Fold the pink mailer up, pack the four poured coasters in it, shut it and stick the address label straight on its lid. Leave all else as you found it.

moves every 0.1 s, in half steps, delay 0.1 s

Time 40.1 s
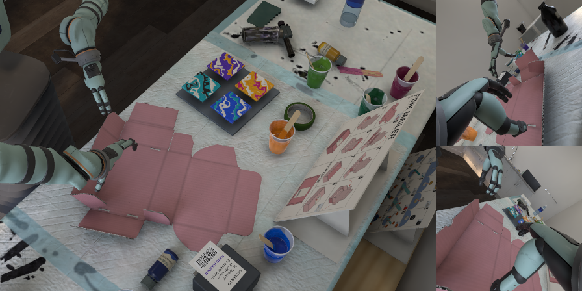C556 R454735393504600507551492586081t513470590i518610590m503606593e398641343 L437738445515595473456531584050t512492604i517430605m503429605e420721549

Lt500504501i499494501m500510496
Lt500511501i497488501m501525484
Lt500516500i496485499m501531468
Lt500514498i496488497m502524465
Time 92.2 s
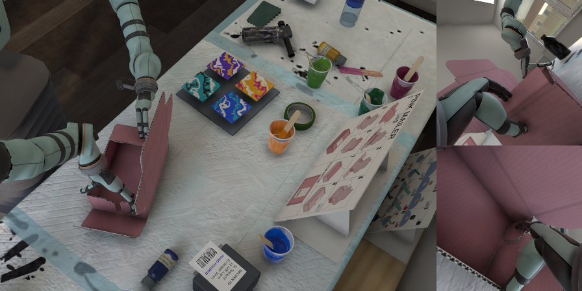C556 R446761386472595484590520463081t496477594i521609590m502612590e411664351 L465752433503575433493567574054t513494604i517428606m504427605e437708541

L494504493522526490500m500500501e541448469
L494504491522524490500
L494506491522522488500i501500499
L497502495514514492500
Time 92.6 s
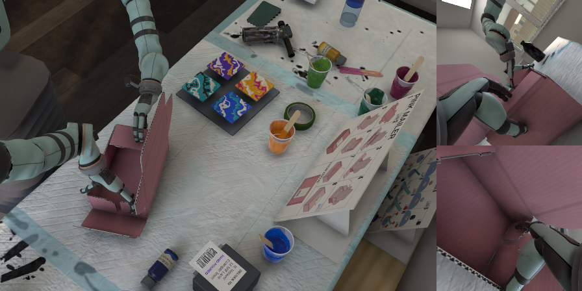C556 R446761386472595484590520463081t496477594i521609590m502612590e412664351 L464754433497584445513555583054t513494604i517428606m503427606e446697535

L499500496508506498500
hold
Lm500501499
L498500499502500499500t500497500i500502500
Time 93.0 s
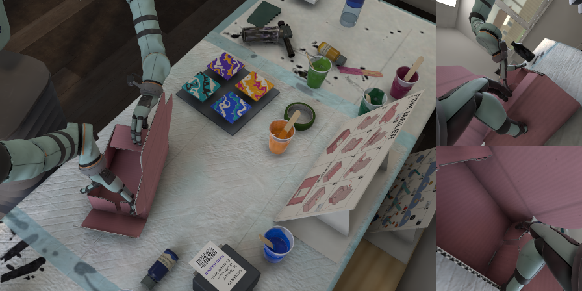C556 R446761386472595484590520463081t496477594i521609590m502612590e412664351 L464755432497587451521548585054t513494604i518428605m503427606e449693532

L499506496514500496500t500495500
L501514496525498493500i500501501
L503516497527498493500t500499500i500502501
L503514497523498492500t500494500i500506500m500502500
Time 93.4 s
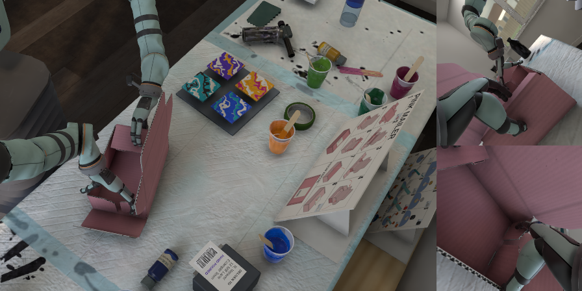C556 R446761386472595484590520462081t496477594i521609590m502612590e412664351 L464757432499591460521540589050t513491604i518429605m503428605e451688528

L502512499519498493500t500494500m500503500
L502510499518498491500t500494500i500506500
L502508501518498489500t500494499i499506500m500503500
L502508501516498490500i499506500m500503500
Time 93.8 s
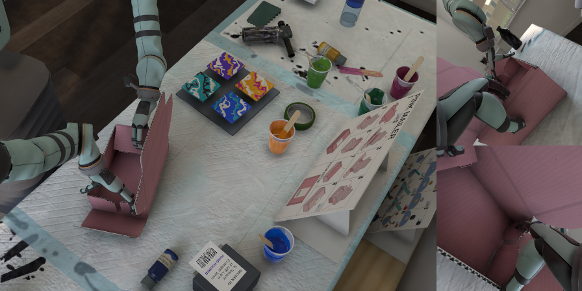C556 R446761386472595484590520463081t496477594i521609590m502612590e412664351 L464760433505596474521525595042t513487605i518433605m503430605e455679521

L502508501512498491500t500495500m500504500
L502508501512498489500t500496500i500505500m500504500
L502508501511498487500t500495500i500505500m500504500
L503506503509498487500t500495499i500505499
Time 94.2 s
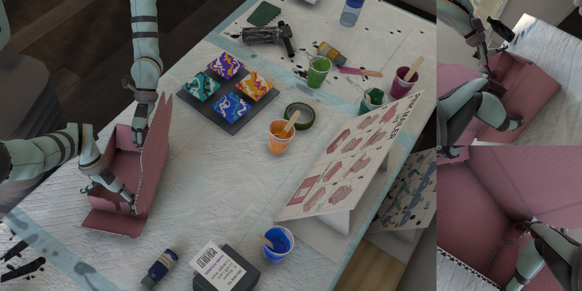C556 R446761386472595484590520462081t496477594i521609590m502612590e412664351 L465762434513598483522513597034t513482604i517437605m503434605e456672515

L501506504509498487500t500495499i500506499m500504500
L501506504509498485500t500496499
L503506503508496483500t500496499i500506499m500503499
L503506505508496483500t500495499i500507499m500503499
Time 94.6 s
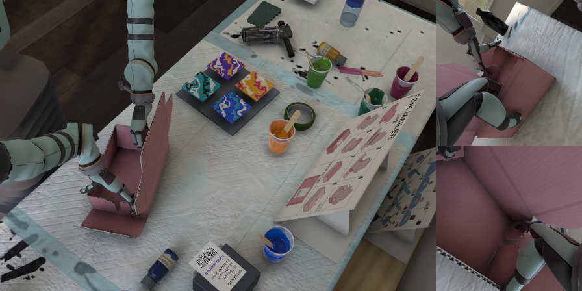C556 R446761386472595484590520462081t497477594i521609590m502612590e412664351 L466763435523597490521505598025t513477603i518439605m503438605e457667509

Lt500494499i499508499m500503499
L503504503503500495500t500494499i499509499m500503500
L502504501499500488500i499509499
L501506502497500480500t500493498i499511498m500504499
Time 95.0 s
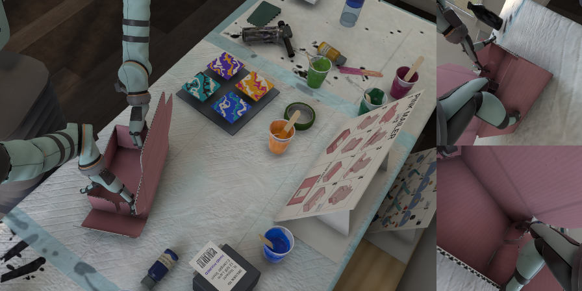C556 R446761385472595484590520462081t497477594i521610590m502612590e412664351 L466764435531595494520500598020t513473603i518440605m503440604e457664504

L501504502496500486500t501491498i500511498
L502504501498500494500t502490497i500512497m500504499
Lt502489497
L502502499t502488496i499512497m500504500
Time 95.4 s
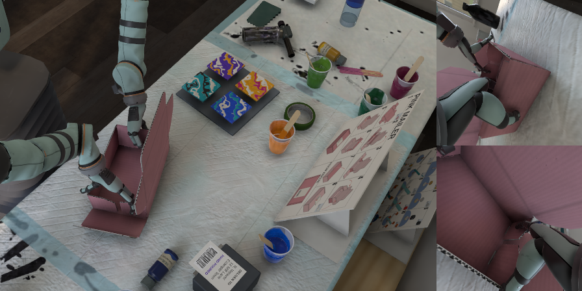C556 R446761386472595484590520463081t497477594i521610589m502612590e412664351 L466764435540591492520500598016t513472603i518443605m503443604e457664504

Lt502487496i499513497
Lt499499502i500506501m500507501
Lt501489500i499517494m501516492
Lt501488499
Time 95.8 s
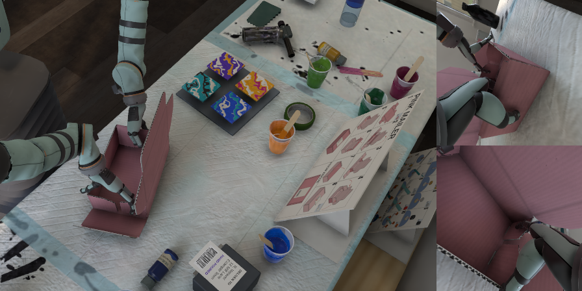C556 R446761386472595484590520463081t497477594i521610589m502612590e412664351 L466764435540591492520500598015t513472603i518444605m503445605e457664504

hold
Lt502486497i500512495m499510494
Lm499509495
Lt502485496
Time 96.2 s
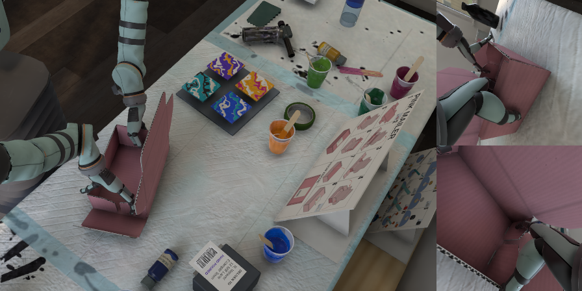C556 R446761385472595484590520462081t497477594i521610589m502612590e412664351 L466764435540591492520500598012t512474606i518449604m504449603e457664504

hold
hold
hold
Lt504477491i498515494m501515491
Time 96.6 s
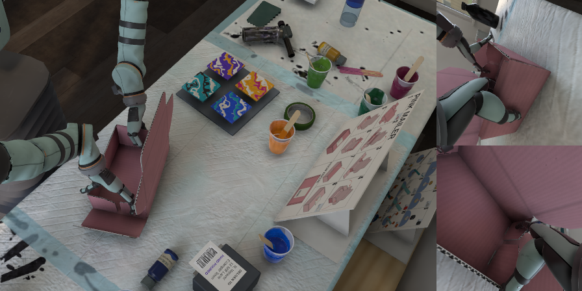C556 R446761386472595484590520462081t497477594i521610589m502612590e412664351 L466764435540591492520500598011t512473606i519448604m503449603e457664503

Lt504475490i498516493
hold
hold
hold
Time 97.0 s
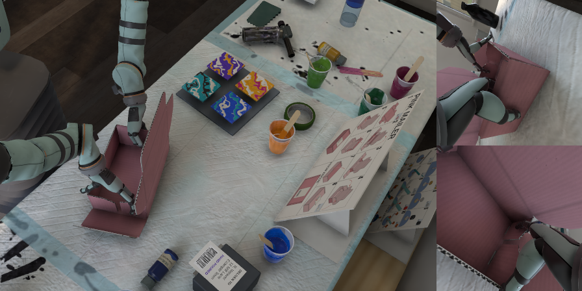C556 R446761386472595484590520463081t497477594i521610589m502612590e412664351 L466764435540591492520500598009t513472605i520449604m503450602e457664504

hold
hold
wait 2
L498504501497500488500e500506494
L498506501494500477500
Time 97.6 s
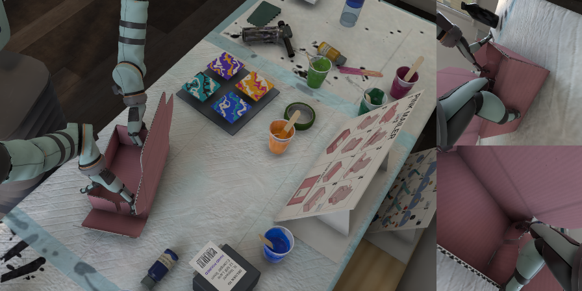C556 R446761386472595484590520463081t497477594i521610589m502612590e412664351 L467765435542591492520500598008t513471605i520449604m503450602e457664504

L496510501493500473500
L496512501493500473500
L498514501494500479500
L499514498496500486500
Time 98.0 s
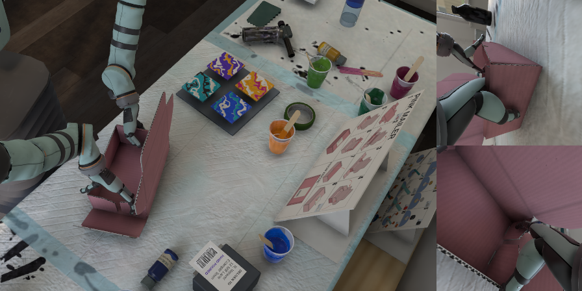C556 R446761386472595484590520463081t497477594i521610589m502612590e412664351 L466765435559580489519500598005t512470605i520452603m503452602e457668502

L498516499497502488500e499536513
L498518501497502488500e499540519
L500518500e499534513
Li498510495
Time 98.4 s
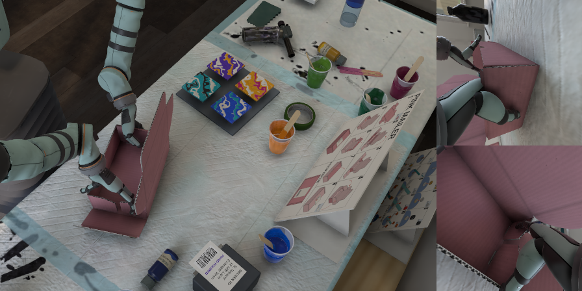C556 R446761386472595484590520463081t497477594i521610589m502612590e412664351 L466765435564576489518499598003t512471605i519455602m503455600e457671504

Li498511494
Li497512493
Li497513493
hold
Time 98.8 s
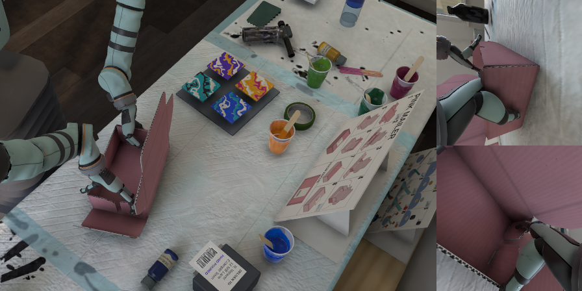C556 R446761386472595484590520463081t497477594i521610589m502612590e412665351 L466765435563577489518499598003t512472605i521456602m504455600e457671504

Lt503482494i498509495m501507495
Lt502494499i504504499m500502499
Lt501500500i505500500m500499500
Lt500501500i502498500m499498500
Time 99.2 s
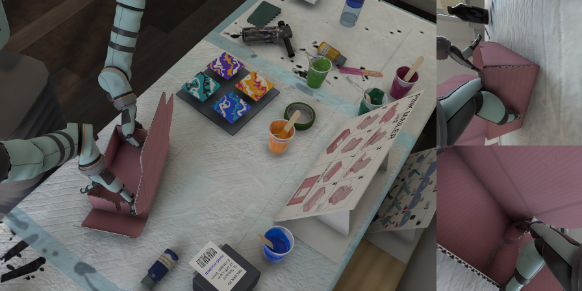C556 R446761386472595484590520463081t497477594i521610589m502612590e412665351 L466766435563577489519499598004t512473605i519456602m504455600e457671504

Lt500501499i501497500m499498500
Lt501501499i502497500m500497500
Lt501505499i502493501m500493501
Lt501512499i500486503m500486504
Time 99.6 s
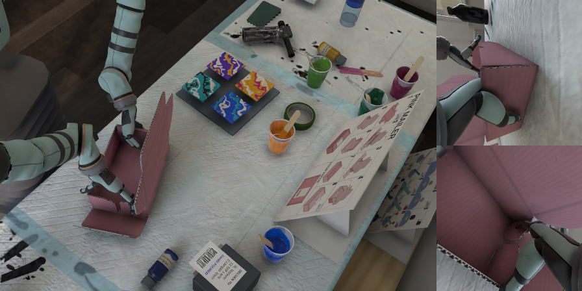C556 R446761386472595484590520462081t497477594i521610589m502612590e412664351 L466766435563577488519499598010t511476605i521453602m503452600e457672504

Lt501511499i499487503m500487504
Lt501506500
Lt500501500i497496501m500496502
hold
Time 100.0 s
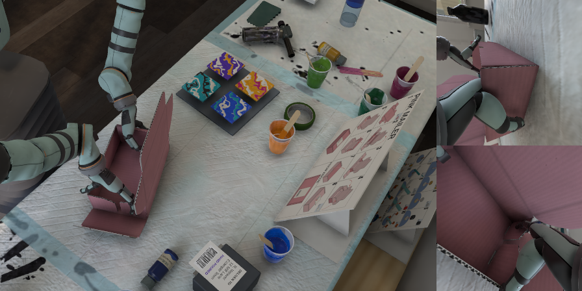C556 R446761386472595484590520462081t497477594i521610589m502612590e412664351 L466766435563577488519500598034t513486604i521439605m503439604e457672504

Lt500499500m500499501
Lt500499500i499499500
hold
L501514504
L501516504
L501518504
hold
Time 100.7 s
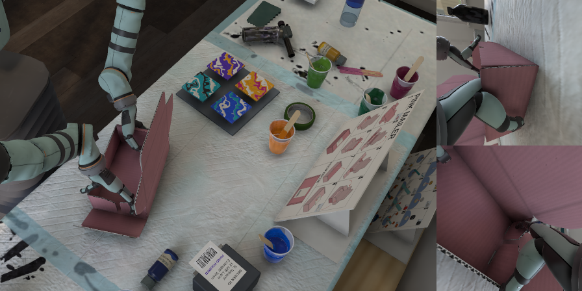C556 R446761386472595485590520462081t497477594i521610589m502612590e412664351 L466766435563577488519499598034t513484604i518437605m503438605e457672504

R498508499 L501520504
hold
hold
hold
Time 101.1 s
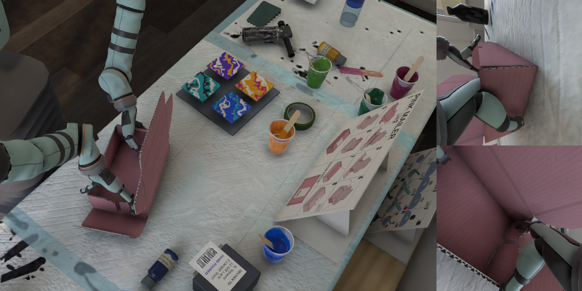C556 R446761386472595485590521462081t497477594i521610589m502612590e412664351 L466767435563577488519499598034t513484604i518437605m503438605e457672504

hold
L501520504
L501522504
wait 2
L503520505
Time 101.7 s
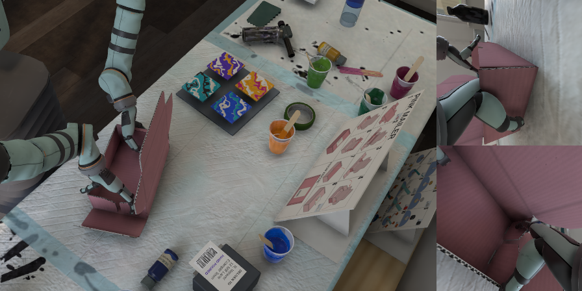C556 R446761386472595485590521462081t498477594i521610589m502612590e412664351 L466767435562577488519499598034t513484604i518437605m503438605e457672504

hold
hold
L503522505
hold
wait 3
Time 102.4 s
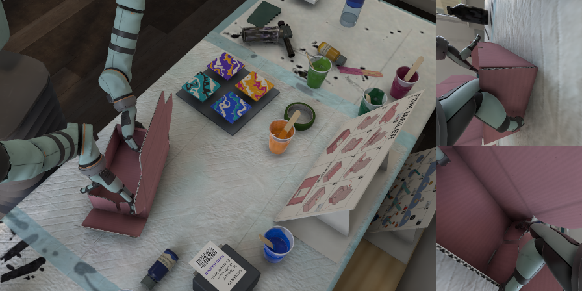C556 R446761386472595485590521462081t498477594i521610589m502612590e412664351 L466767435562578489519499598034t513484604i518437605m503438605e457672504

R498504499506500498500 L502510501t500503500i500497500m500497500
R498500499515500496500 L500496500
R498498499520500497500 L500482500499502502500m500497500
R496496499520500497500 L499468502503502520500
